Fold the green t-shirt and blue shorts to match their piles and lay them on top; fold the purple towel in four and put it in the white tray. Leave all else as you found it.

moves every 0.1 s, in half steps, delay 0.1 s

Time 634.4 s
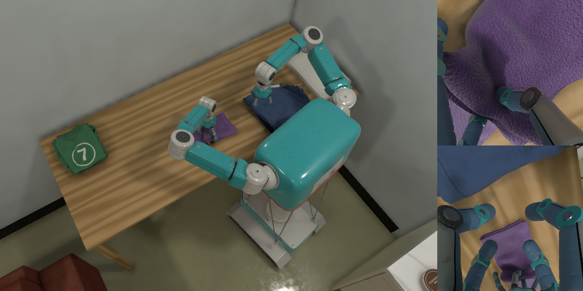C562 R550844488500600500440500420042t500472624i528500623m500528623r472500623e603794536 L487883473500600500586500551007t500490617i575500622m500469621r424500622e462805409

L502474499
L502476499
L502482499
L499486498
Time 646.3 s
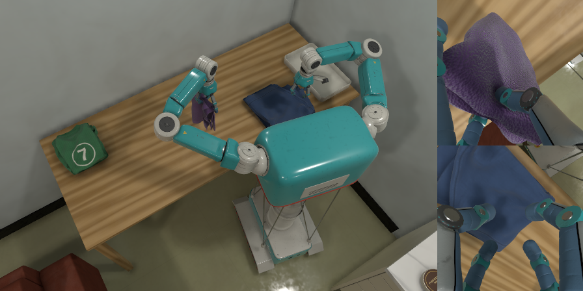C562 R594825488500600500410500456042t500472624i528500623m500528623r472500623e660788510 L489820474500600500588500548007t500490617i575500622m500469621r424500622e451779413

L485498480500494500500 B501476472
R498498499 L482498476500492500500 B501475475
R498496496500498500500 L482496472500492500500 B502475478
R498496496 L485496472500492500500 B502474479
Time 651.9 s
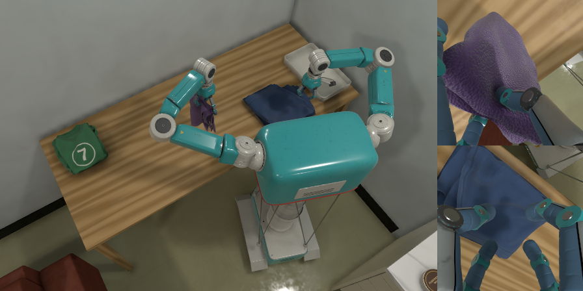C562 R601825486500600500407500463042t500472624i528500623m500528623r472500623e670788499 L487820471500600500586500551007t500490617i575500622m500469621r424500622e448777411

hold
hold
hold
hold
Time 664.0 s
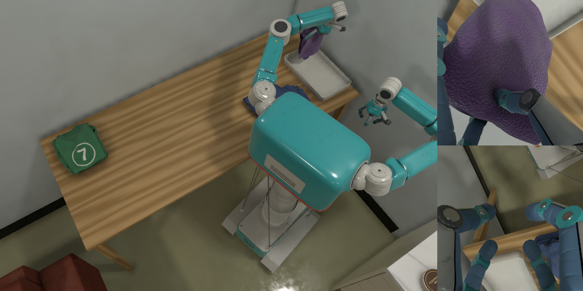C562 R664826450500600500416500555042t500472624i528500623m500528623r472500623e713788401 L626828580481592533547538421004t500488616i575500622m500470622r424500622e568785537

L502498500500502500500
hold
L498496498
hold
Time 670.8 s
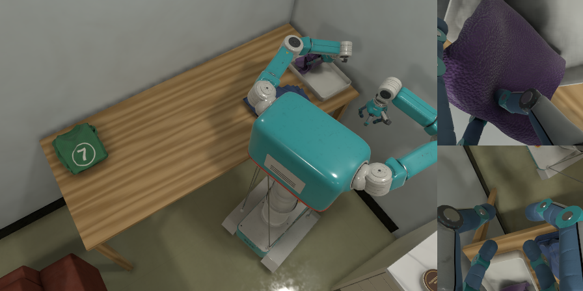C562 R664826450500600500416500555042t500472624i528500623m500528623r472500623e713788401 L638864570472582550541558429004t500488615i575500622m500470622r424500622e583804532

L511512483
L510512481502500500500
L508510481502500500500
L510512481
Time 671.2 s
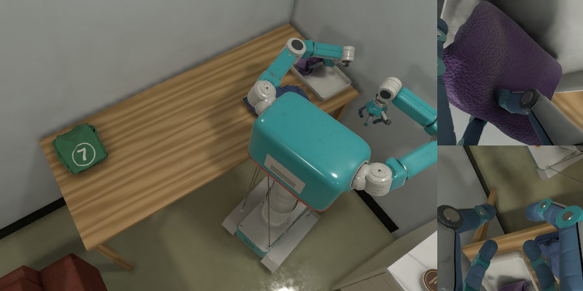C562 R664826450500600500416500555042t500472624i528500623m500528623r472500623e713788401 L640867566471581551541559430004t500488615i575500622m500470622r424500622e586806530

L510512481502500502500
L510512481
L510512479
L508512481502500500500
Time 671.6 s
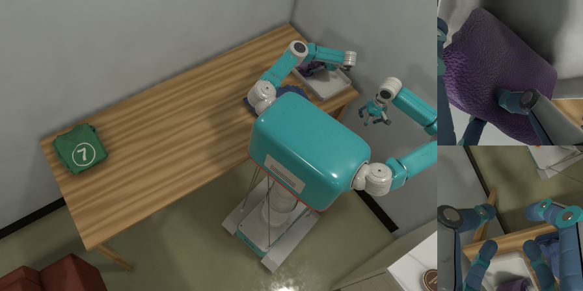C562 R664826450500600500416500555042t500472624i528500623m500528623r472500623e713788401 L643870562470580552540560431004t500488615i575500622m500470622r424500622e589808528

L508512481
L510512481
L510512481
L508512479
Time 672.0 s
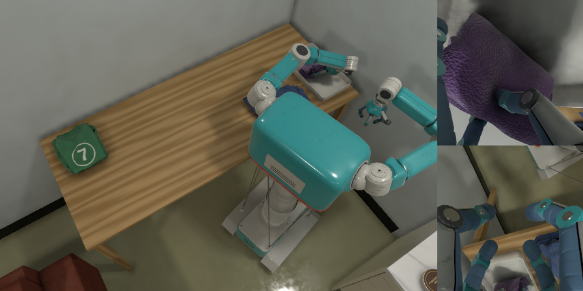C562 R664826450500600500416500555042t500472624i528500623m500528623r472500623e713788401 L645874559470580553540561431004t500488615i575500622m500470622r424500622e591810525

L508510481
L510510481
L510512479
L508512481
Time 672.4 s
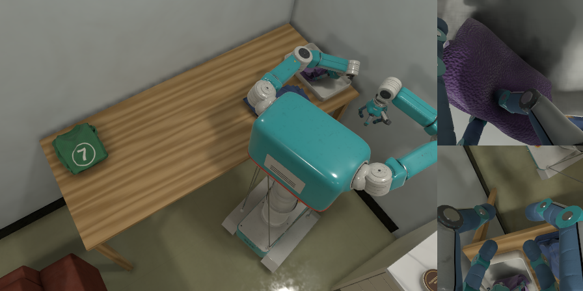C562 R664826450500600500416500555042t500472624i528500623m500528623r472500623e713788401 L647877555470580553540560431004t500488615i575500622m500470622r424500622e594812523

L508510481
L509508483
L507508485
L507506487
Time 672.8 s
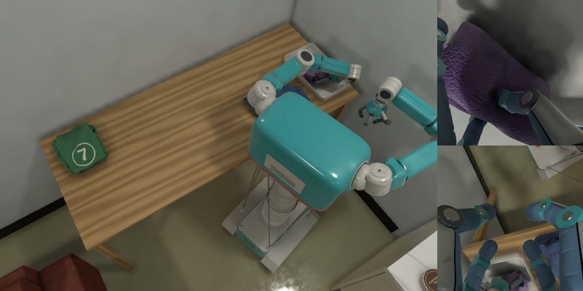C562 R664826450500600500416500555042t500472624i528500623m500528623r472500623e713788401 L649880551470580553540561431004t500488615i575500622m500470622r424500622e596814520

L505504489
L503504490
L501502492
L501500494
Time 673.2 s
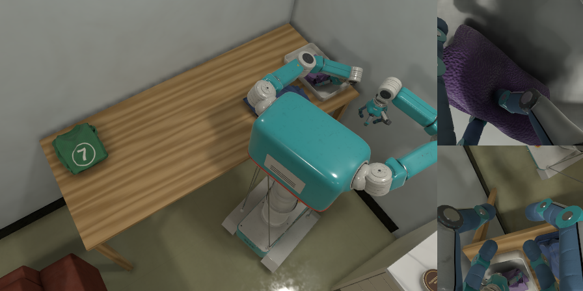C562 R664826450500600500416500555042t500472624i528500623m500528623r472500623e713788401 L651882549470580553540560431004t500488615i575500622m500470622r424500622e597815519

hold
hold
hold
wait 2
L500498498498500500500
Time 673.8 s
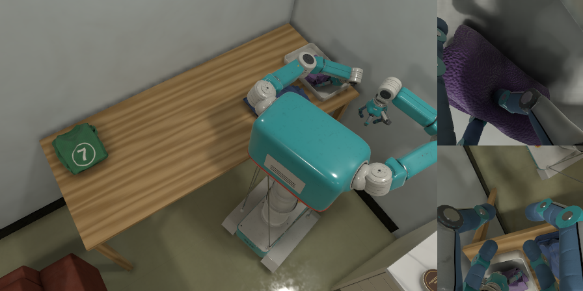C562 R664826450500600500416500555042t500472624i528500623m500528623r472500623e713788401 L651882548470580553540560431004t500488615i575500622m500470622r424500622e598815518

L501500494496500498500
L503500490496500496500
L505500489493500495500
L505504488491500495500
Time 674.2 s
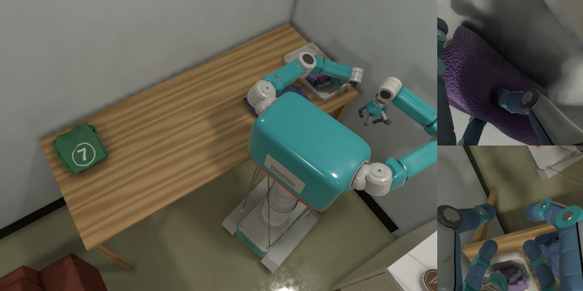C562 R664826450500600500416500555042t500472624i528500623m500528623r472500623e713788401 L652883547471582550541558430004t500488615i575500622m500470622r424500622e598816518

L505506488489500495500
L505506489489500495500
L503504494491500493500
L501506494491500493500
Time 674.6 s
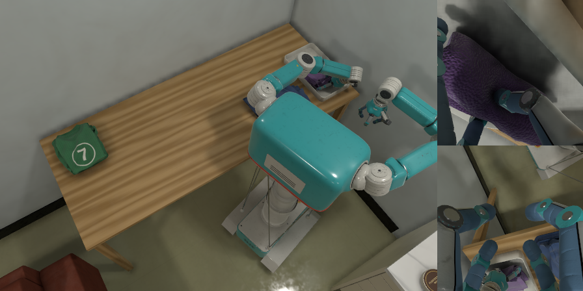C562 R664826450500600500416500555042t500472624i528500623m500528623r472500623e713788401 L653884544474586544543551426005t500488616i575500622m500470622r424500622e597816518

L501506494489500495500
L501508494489500495500
L502508496491500495500
L500506496493500495500
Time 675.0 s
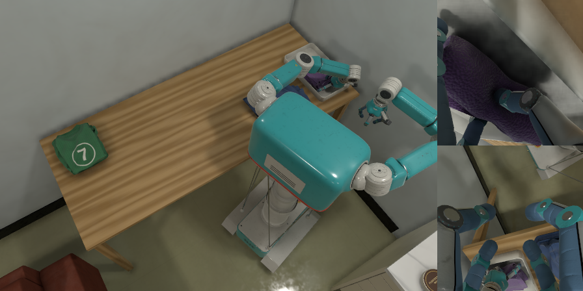C562 R664826450500600500416500555042t500472624i528500623m500528623r472500623e713788401 L654887543478590538545544422005t500488616i575500622m500470622r424500622e596817520

L500502498496500496500
hold
hold
hold
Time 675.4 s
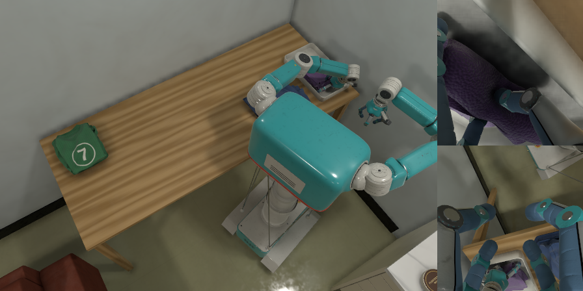C562 R664826450500600500416500555042t500472624i528500623m500528623r472500623e713788401 L654888543480591535546541421005t500488616i575500622m500470622r424500622e595818520

Lt500490489m500528487r501500501
Lt500512503m500488502
Lt500514504m500485502
Lt500517505m500486501
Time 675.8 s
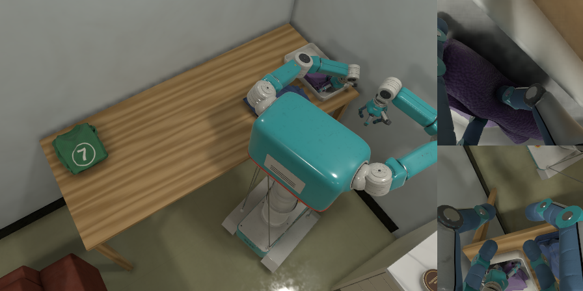C562 R664826450500600500416500555042t500472624i528500623m500528623r472500623e713788401 L654888543480591535546541421015t500494617i575500622m500466623r425500622e595818520

Lt500516505
Lt500517505
Lt500520504
Lt500518503
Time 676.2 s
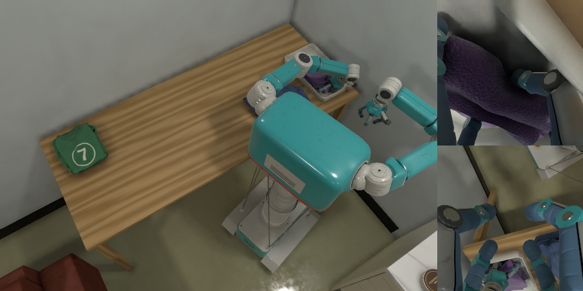C562 R664826450500600500416500555042t500472624i528500623m500528623r472500623e713788401 L654888543480591535546540421045t500515624i575500622m500456623r425500623e595818520

Lt500511501
Lt500501501
Lt500491500
Lt500488499
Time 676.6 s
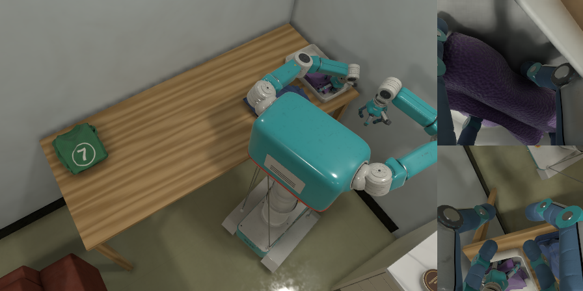C562 R664826450500600500416500555042t500472624i528500623m500528623r472500623e713788401 L654887543480591535546540421053t500522624i575500622m500456623r425500623e595818520

Lt500490499
hold
hold
hold
